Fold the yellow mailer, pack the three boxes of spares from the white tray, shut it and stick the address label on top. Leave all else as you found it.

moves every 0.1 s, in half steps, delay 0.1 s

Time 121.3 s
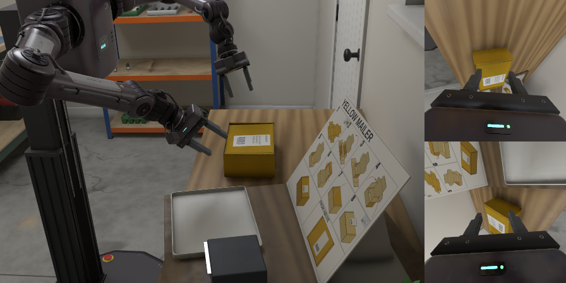C526 R499648534574565518433574508060e406570463 L520642617526585455593466489060e458567707

hold
hold
hold
hold
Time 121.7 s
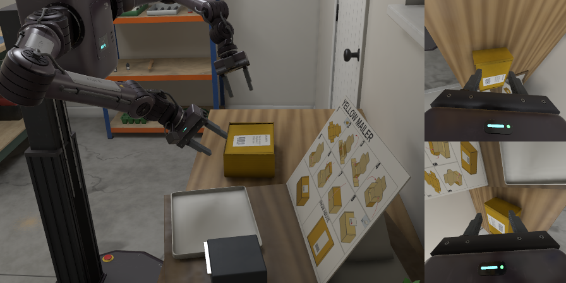C526 R499648534574565518433574508060e406570463 L520642617526585455593466489060e458567707

done
